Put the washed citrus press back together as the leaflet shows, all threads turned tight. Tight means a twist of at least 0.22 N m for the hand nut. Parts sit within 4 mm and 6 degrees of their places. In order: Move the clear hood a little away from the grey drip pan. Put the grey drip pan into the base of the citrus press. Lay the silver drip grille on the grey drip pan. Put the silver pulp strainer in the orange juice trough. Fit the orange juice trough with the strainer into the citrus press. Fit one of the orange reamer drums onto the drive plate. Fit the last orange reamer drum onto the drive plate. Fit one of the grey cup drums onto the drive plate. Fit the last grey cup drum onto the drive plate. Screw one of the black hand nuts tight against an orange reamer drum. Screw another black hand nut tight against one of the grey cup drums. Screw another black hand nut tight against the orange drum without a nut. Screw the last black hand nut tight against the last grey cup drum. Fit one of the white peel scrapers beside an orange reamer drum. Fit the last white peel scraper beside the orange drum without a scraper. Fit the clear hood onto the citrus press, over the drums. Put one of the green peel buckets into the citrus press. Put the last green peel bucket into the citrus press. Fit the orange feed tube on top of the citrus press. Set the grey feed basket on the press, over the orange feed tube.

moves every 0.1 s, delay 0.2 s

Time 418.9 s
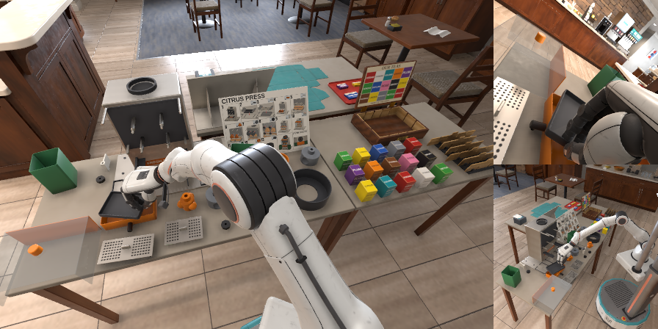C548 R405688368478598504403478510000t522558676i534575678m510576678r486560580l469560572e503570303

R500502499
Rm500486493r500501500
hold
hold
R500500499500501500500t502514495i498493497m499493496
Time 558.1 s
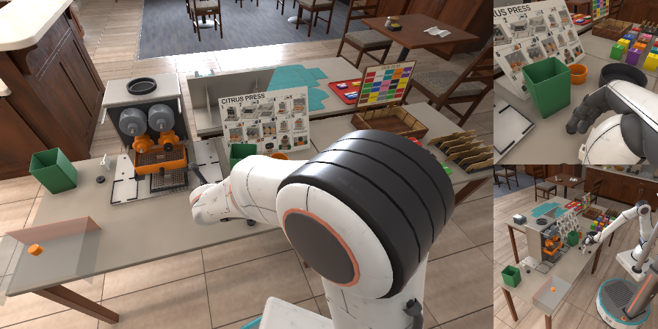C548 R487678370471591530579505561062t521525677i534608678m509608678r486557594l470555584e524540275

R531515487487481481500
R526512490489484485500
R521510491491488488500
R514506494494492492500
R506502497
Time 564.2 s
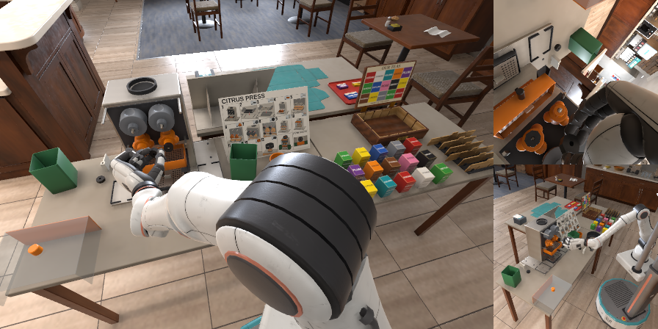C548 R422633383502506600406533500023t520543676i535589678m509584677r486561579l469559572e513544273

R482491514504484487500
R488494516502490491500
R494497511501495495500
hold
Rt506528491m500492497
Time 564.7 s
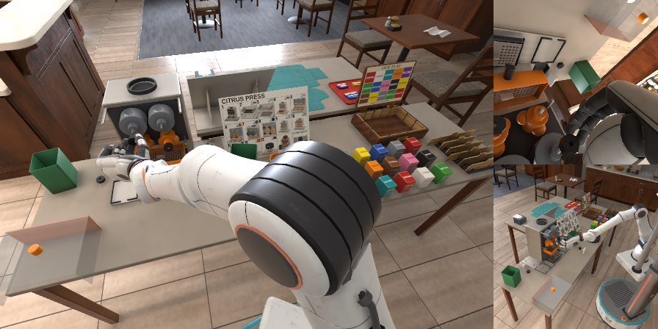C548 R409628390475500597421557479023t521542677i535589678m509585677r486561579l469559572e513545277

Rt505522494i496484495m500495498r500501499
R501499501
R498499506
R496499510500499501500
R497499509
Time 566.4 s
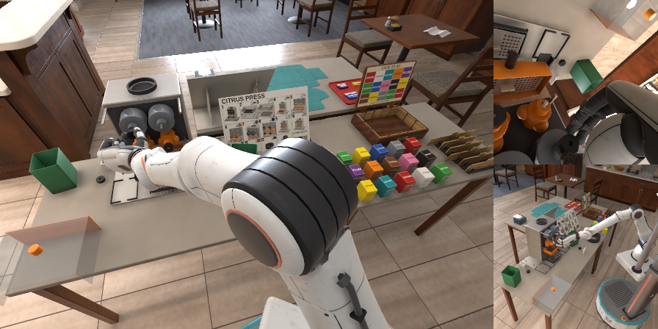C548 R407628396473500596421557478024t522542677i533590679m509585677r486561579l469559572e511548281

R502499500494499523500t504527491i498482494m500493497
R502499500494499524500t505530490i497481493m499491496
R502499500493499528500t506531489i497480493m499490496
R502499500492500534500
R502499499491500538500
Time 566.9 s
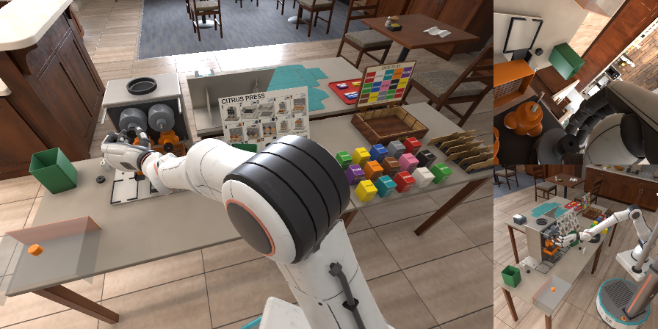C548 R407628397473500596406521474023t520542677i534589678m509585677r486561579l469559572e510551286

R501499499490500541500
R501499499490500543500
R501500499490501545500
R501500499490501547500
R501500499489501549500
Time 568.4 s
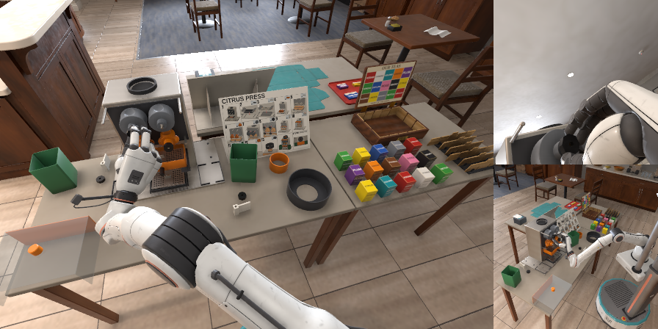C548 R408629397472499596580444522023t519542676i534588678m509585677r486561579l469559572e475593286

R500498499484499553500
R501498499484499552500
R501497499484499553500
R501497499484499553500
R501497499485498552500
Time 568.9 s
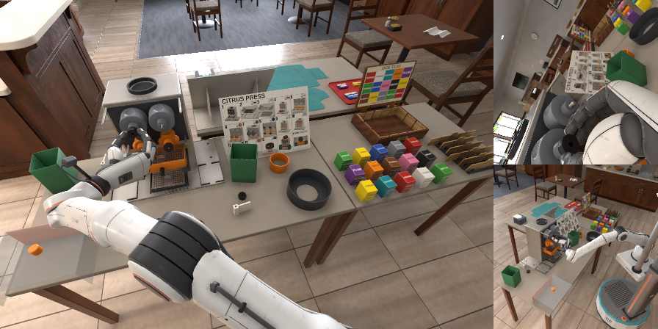C548 R407629397474498596586545524023t520542677i534588678m509584677r486561579l469559572e480579282

R501496500485498550500
R502496500486498547500
R502496500487497545500
R503497500489497538500
R503498499493497521500
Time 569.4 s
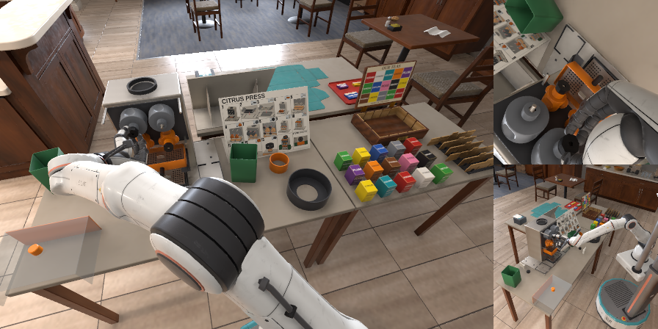C548 R406629397475499597510599504023t521542677i534589678m509585677r486561579l469559572e497557280

hold
R503499499500499500500
hold
hold
Rt504521494i498486495m500494497
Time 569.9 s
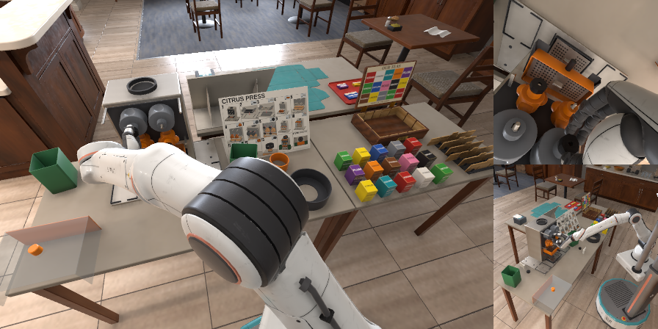C548 R406629397473500596483598495024t521542677i534589678m509585678r486561579l469559572e502553279

R502499499501500499500t501505499i499497499m500499499
R502499499501500498500t500499500i500501500m500501500
R503499499501500497500t500499500i500501500m500501500
R502499500502500494500t500498500i500501500m500502500
R502499500504500489500t500498500i500502500m500502500
R503499501508500475500t500493500i499506500m500509500r500499502l500499502
R503499501511501461500t501494500i499506499m500511500r500495505l501496504
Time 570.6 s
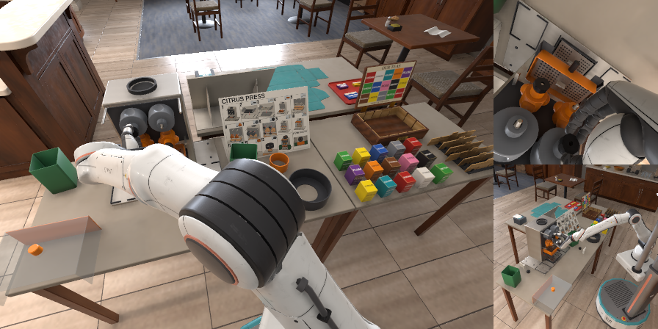C548 R406629397473500596493600498030t521539677i534592679m509588678r486561579l469559572e500555279

R501500500513502454500t501498500i500504500m500510500r500499507l500499506
R500500499514502451500i500501500m500503500r500499505l501499504
R501499499515502449500i500499500m500499500r500499509l500501506
R501499499516502448500t500501500r500498507l501498506
R501499499516501448500m500498500r500499506
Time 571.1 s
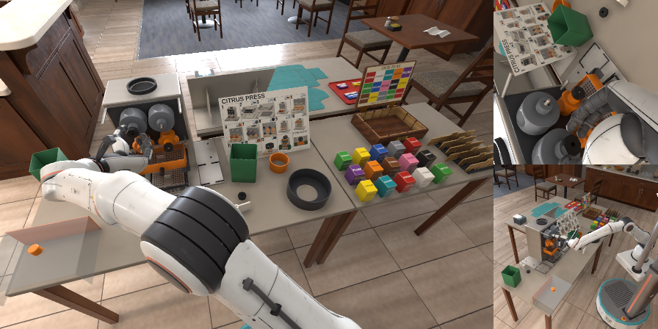C548 R407629397472501596570569519041t521536677i534597678m509598678r486558587l469557579e484572281

R500500499516501448500l501499503
R501499499517501448500
R501500499517501448500
R501499499517501448500
R501500500517501448500
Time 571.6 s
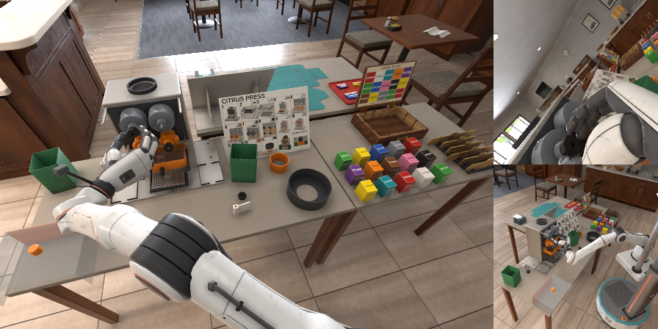C548 R407628397473502596593473526040t521536677i534597678m509597678r486557593l470556584e475590285

R501500500516500448500
R501500500516500448500
R501499499516499448500
R501500499515499447500
R501499499515499448500
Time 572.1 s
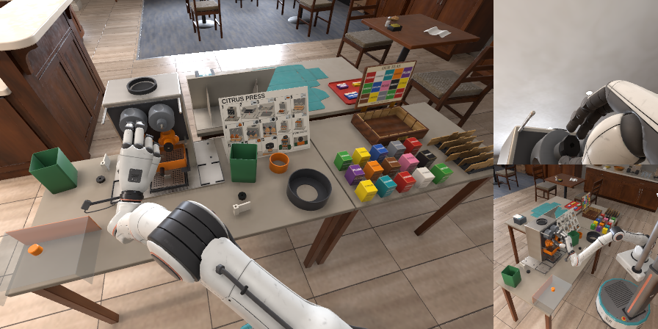C548 R407628397475500597525403507040t521536677i534597678m509597678r486557593l470556584e481588292

R501500499513499451500
R501500499512499452500
R502499499512498452500
R502499499511498453500
R502499498511498453500
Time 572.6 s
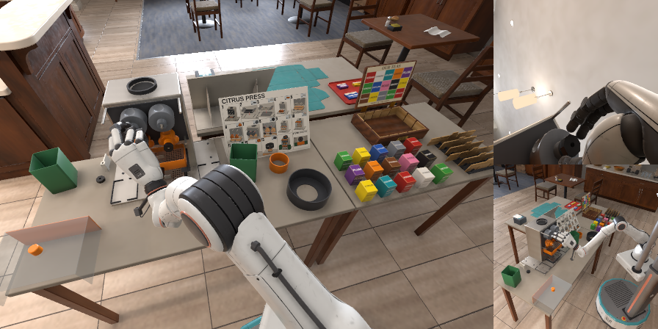C548 R407628398476498597437424483039t521536677i534597678m509597678r486557593l470556584e496571296

R501499498510498454500
R502500498509499456500
R502499498509499458500
R502499498508499461500
R502498498506500467500
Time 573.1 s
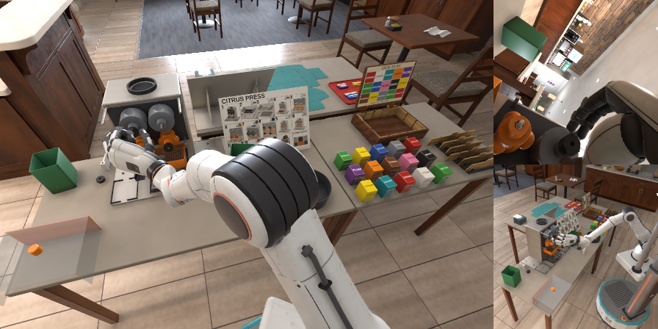C548 R407628398474497597403501474039t521536677i534597678m509597678r486557593l470556584e508554288

R501498498504500473500
R501499499504500475500
R501499499504500477500
R500498498503500486500
hold
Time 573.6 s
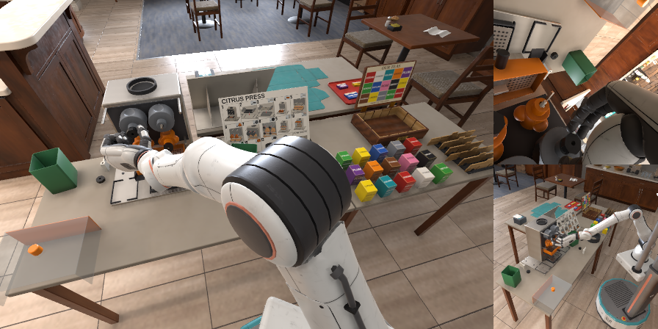C548 R407628398473499596419554478039t521536677i534597678m509597678r486557593l470556584e511549282

R501499499499500499500
R501499500499500500500
hold
hold
Rt500502500i500498500m500498500
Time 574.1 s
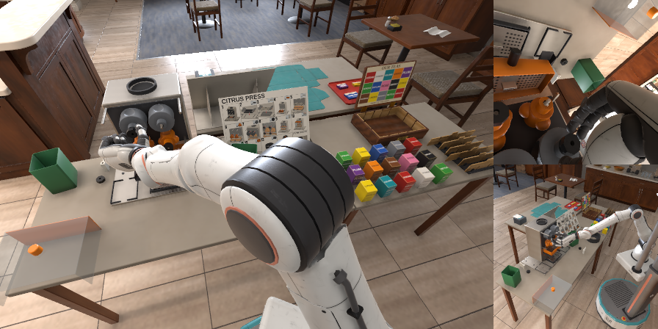C548 R407628397473500596421557478039t521536677i534597678m509596678r486557593l470556584e511549282

Rt500505500i500495500m500495500
Rt500505500i500495500m500495500
Rt500505500i500495500m500495500
Rt500505500i500495500m500495500
R501499499t500499500i500499500m500495500
Rt500501500i500498500m500499500
Rt501512497i499494498m500496498r500500499l500500499
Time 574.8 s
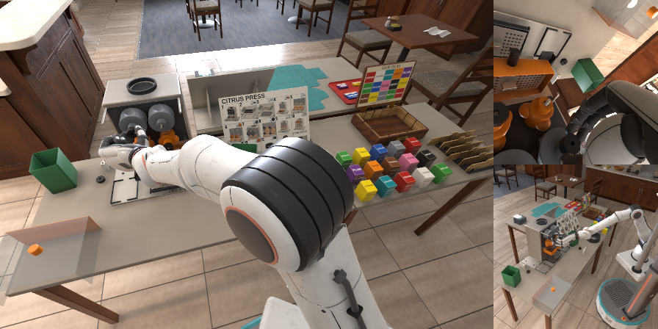C548 R407628397473500596421557478029t521540677i534591679m509589679r486557593l470556584e511549282

Rt502524493i498488496m500491495r500500496l501500496
hold
R501499499500500501500t502523493i498487496m499490496r500500496l501501496
R501499499498500509500t502523493r500500496l501501496
R501499499495500519500t502524493m499489496r500500496
R501499499494500524500t503525492i498486496r500501496l500501497
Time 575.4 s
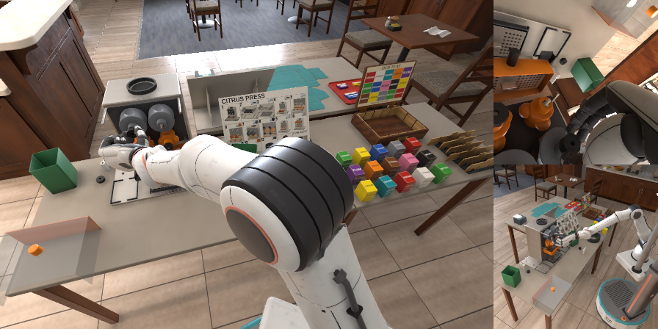C548 R407628398473499596418552477025t521543676i534590678m509588677r486557588l470556579e511549282

R501499499494499524500t504528491i498484496m500487495r500501496l500501497
R501499499493499528500t505531489i498483495m500486494r499501496l500501497
R501499499491500535500r499501496l500501497
R501500499490500541500
R500500499490500543500r500502498l500501498
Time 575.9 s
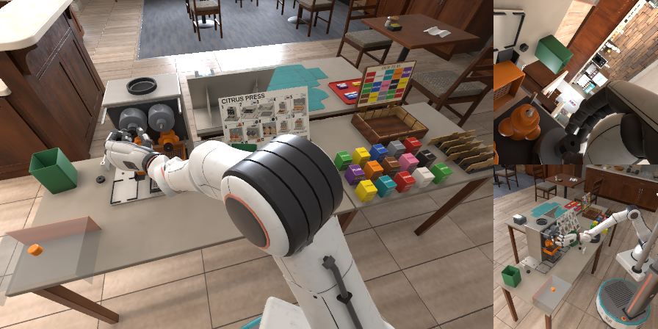C548 R407628398473501596404492474024t521543676i535590678m509588677r486558581l469558574e509553288

R500500499491500543500
R500500498491500544500
R500500498490501547500r499502499
R500499498489501548500
R499499498489501549500
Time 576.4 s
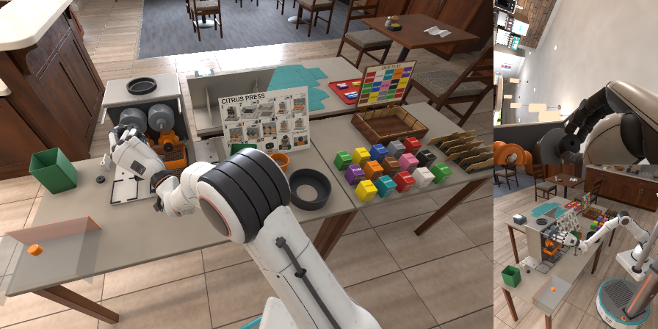C548 R407628398472501596437424483024t521543676i535590678m509588677r486560580l469559572e497569296

R499499498488502550500
R499498498488502551500
R499498498487502553500
R500498498486502554500
R500498498486502554500
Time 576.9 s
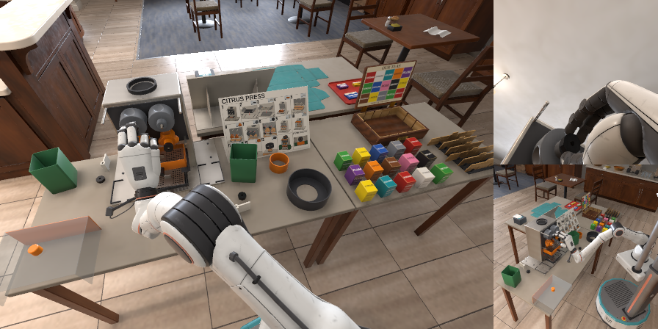C548 R407629398471500596526404508024t521543676i535589678m509587677r485561580l469559572e481588293

R500497498485502554500
R501497498485501554500t506532489m499488495
R501497498485501555500
R501497498485500553500
R501497499484499554500
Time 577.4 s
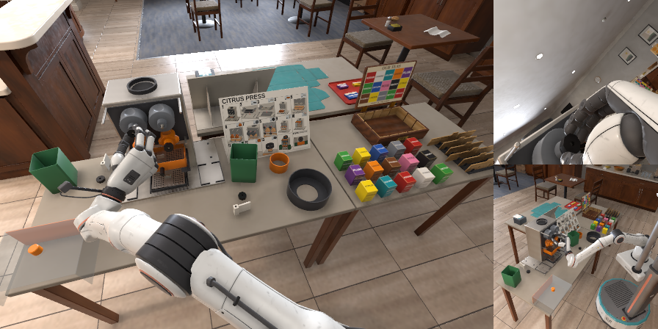C548 R407629398473498596594477526024t521543677i535589678m509587677r485561580l469559572e475592285

R502497499484499554500
R502497499484499553500
R502497499483499553500
R502497499484498551500
R502497499485498550500
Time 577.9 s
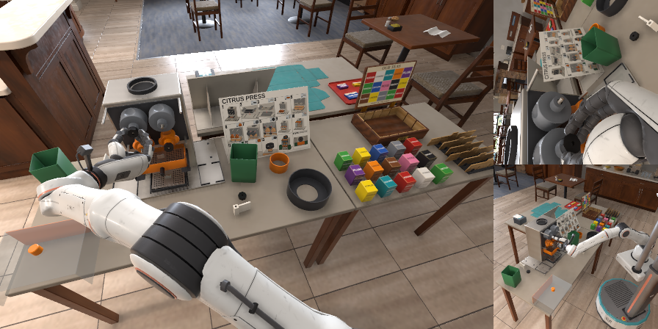C548 R407629398474498597566573519024t521543677i535589678m509587677r485561580l469559572e483573281

R503497499485498548500
R503497499486498546500
R503498499489498536500t508532489i496483494
R503498499494497518500
hold
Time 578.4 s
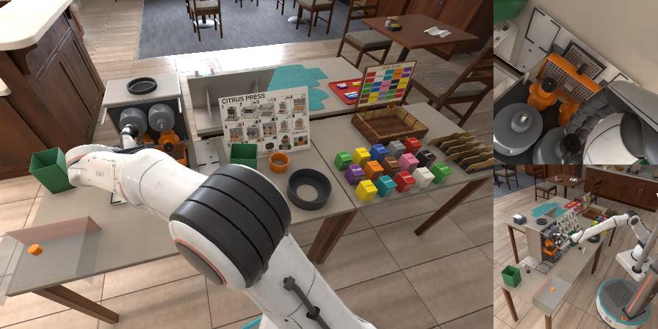C548 R407628398475499597487599497024t521543676i534589678m509587677r485561580l469559572e500555280

hold
R502499499500500499500t505525492i498486495m500490496
R502499499501500498500t502510498i499494499m500496499
Rt500499500i500501500m500501500
R502499499501500498500i500501500m500501500
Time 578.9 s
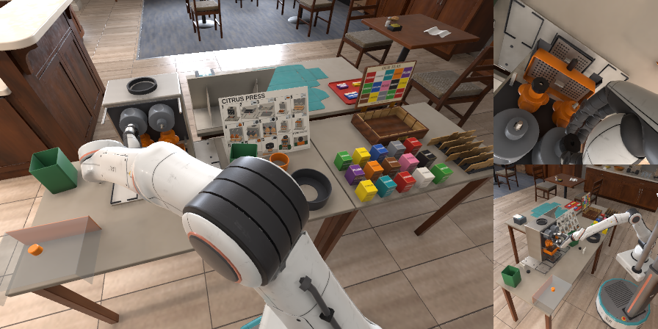C548 R407628398473500596484599496025t522543677i534591678m509588677r485561580l469559572e502554280

R502499499502500494500t500498500i500501500m500502500
R502499499503500488500t500498500i500501500m500502500
R502499500507500475500t500495500i500504500m500505500r500499501l500499501
R501499500511501462500t500495500i500505500m500507500r501496504l501498505
R500500499513501454500t500497500i500503500m501506500r500497509l500498504
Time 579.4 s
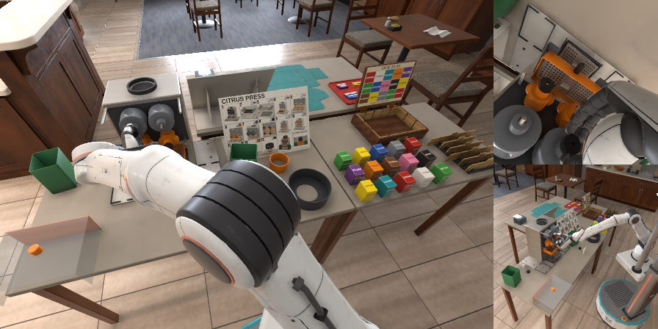C548 R407628398473500596505600502033t522539677i534594679m508592678r485561580l469559572e498556280

R500499499514501451500r500498509l501498508
R501500499515502449500m501500500r500500504
R500500499516502449500m500499500r500500503l501500504
R500500499516502448500r500500503l501500502
R501499499517501448500i500500499l501500503
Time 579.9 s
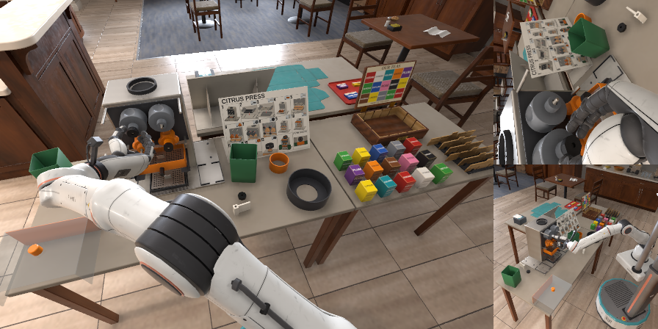C548 R407629398472502596582553523040t522536677i534597679m509597678r486557589l469556581e481577282

R501499499517501448500r500500503
R501499499517501449500r500500502
R501500499517501448500
R501500500516501447500r500500501
R500499500516500448500
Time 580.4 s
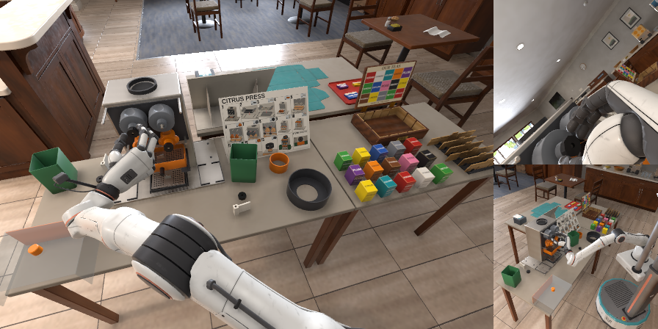C548 R407628398474501596585453524040t522536677i534597678m509597678r486557593l470556584e475592286

R501499500516500448500
R501500500516499448500
R501500500515499447500
R502500499514499449500
R501499499513499452500
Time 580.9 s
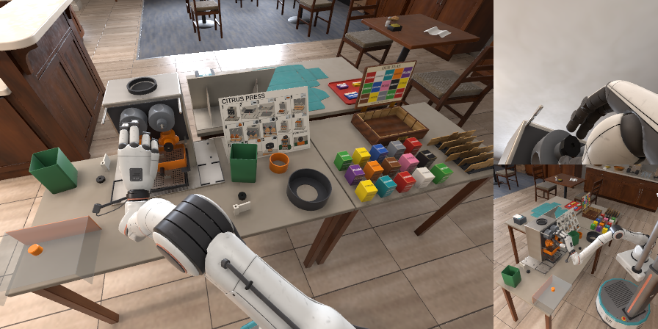C548 R407628398475500597504400501040t522536677i534597678m509597678r486557594l470556584e484586294

R501499499513498452500
R502499499512498451500
R502499499511499452500
R502499498511499454500
R502500498510498455500
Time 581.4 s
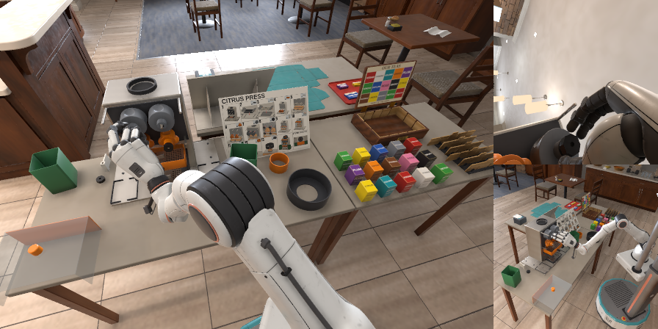C548 R407628398476498597424438479040t522536677i534597678m509597678r486557594l470556584e499567295

R502499499509499456500
R502498499508499458500
R502499497507499461500
R502499498506500467500
R501499498505500473500
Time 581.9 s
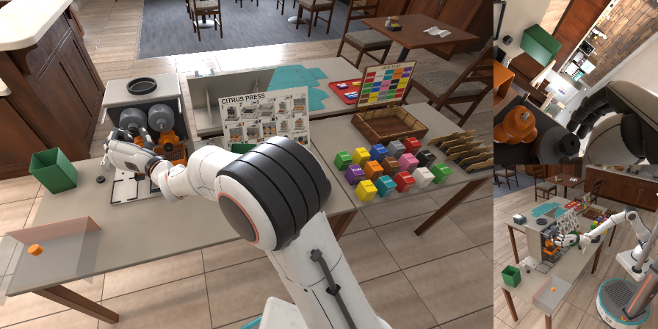C548 R407628398474497596405516475040t522536677i534597678m509597678r486557594l470556584e509552287

R501499499504500475500
R501498499504500477500
R500498498502500485500
hold
hold
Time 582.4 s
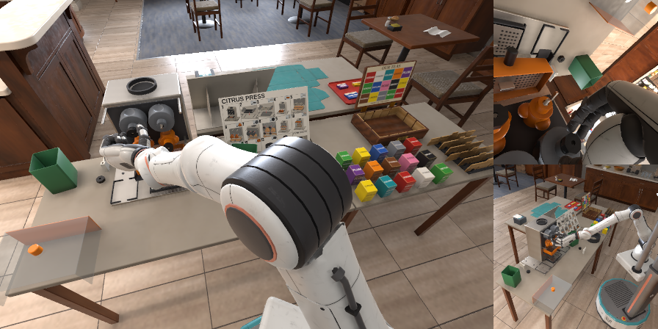C548 R407628398473499596421558478040t522536677i534597678m509597678r486557594l470556584e511549282

hold
Rt500506500i500496500m500495500
hold
Rm500495500
Rt499505500i500496500m500495500
Rt499500500m500495500
